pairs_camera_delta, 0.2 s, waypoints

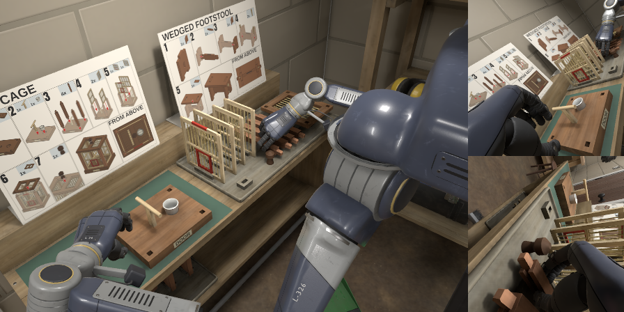R 105 -39 1213, -38 47 80, -67 46 -59, 17, tips 15 31 124, 23 63 125, 6 63 125, -10 40 59, -21 38 54. L -222 167 753, 7 38 92, -1 92 -38, 30, tips 15 -24 124, 21 -69 126, 4 -69 126, -13 -69 122, -28 -72 109. Base. Camera 751, -5 -79 -61

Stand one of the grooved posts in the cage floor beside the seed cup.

R: position x=+2 y=-10 z=-9 grip=-15 thumb thumb_x=+1 thumb_y=+15 thumb_z=-4 index index_x=-1 index_y=-8 index_z=-2 middle middle_x=+0 middle_y=-8 middle_z=-3 ring ring_x=+0 ring_y=+0 ring_z=+0 little little_x=+1 little_y=+0 little_z=+0 | L: position x=+4 y=-8 z=-10 grip=+5 thumb thumb_x=+0 thumb_y=+2 thumb_z=+0 index index_x=+0 index_y=-3 index_z=+0 middle middle_x=+0 middle_y=-3 middle_z=+0 ring ring_x=+0 ring_y=-3 ring_z=+0 little little_x=+0 little_y=-3 little_z=+0 | base forward=+0 left=+0 turn_left=+0.0
